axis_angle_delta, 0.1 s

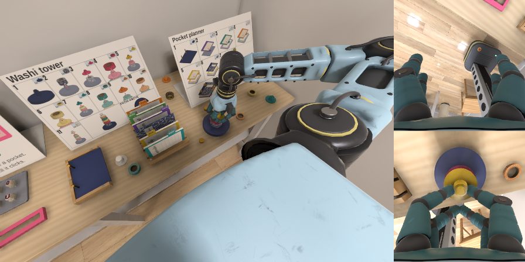R 312 -336 88, 3 -1 -100, -38 -93 0, 14, tips 19 -13 130, 19 17 130, -19 6 127, -19 -5 127. L 265 434 248, 0 0 -100, 34 -94 0, 112, tips 19 66 131, 19 -66 131, -19 -66 131, -19 66 131. Base. Head -40 59. Camera 100 -41 560, 40 -34 -85, -64 -77 0

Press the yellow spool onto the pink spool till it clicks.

right position: 0.0 0.0 0.0; rotation: 0.48 0.88 0.06 1.3; gripper: 0.0; thumb: 0.0 1.4 -0.5; index: 0.0 -2.6 -1.1; middle: 0.0 -1.2 -0.6; ring: 0.0 1.2 -0.7
left position: 0.2 -0.1 0.0; rotation: 0.75 0.66 -0.02 0.2
base: 0.0 0.0 0.0
